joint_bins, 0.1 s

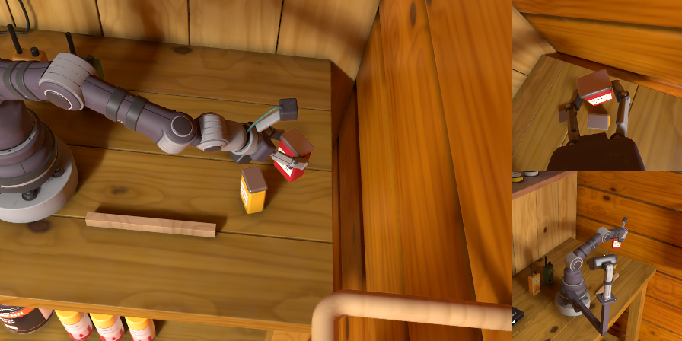R joints -12 56 11 60 -33 28 -27, 369 262 1046, 26 71 -65, 93 -36 -1, 50. Camera 617 -216 1731, -31 49 -82, 78 62 7

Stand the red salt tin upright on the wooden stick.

142 136 137 117 111 147 122 109
